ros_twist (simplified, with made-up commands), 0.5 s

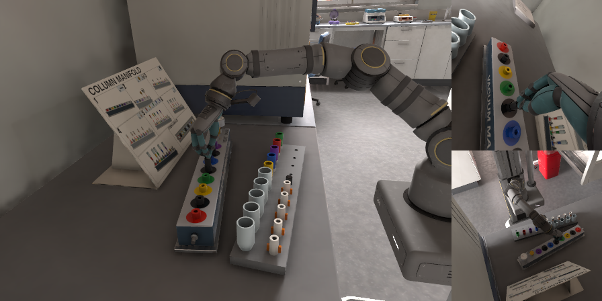R 617 66 105, 0 -1 -100, 60 80 -1, 0, tips 13 35 104, 20 42 105, 6 41 105. Base. Camera 432 689 431, 19 -87 -44, -98 -20 -4

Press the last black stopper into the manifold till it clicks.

twist: {linear: {x: -0.004, y: 0.000, z: 0.007}, angular: {x: 0.00, y: 0.00, z: -0.01}}
gripper: {position: 0.000}
thumb: {thumb_x: 0.000, thumb_y: 0.000, thumb_z: 0.000}
index: {index_x: 0.000, index_y: 0.000, index_z: 0.000}
middle: {middle_x: 0.000, middle_y: 0.000, middle_z: 0.000}
cmd_vel: {linear: {x: 0.000, y: 0.000}, angular: {z: 0.000}}
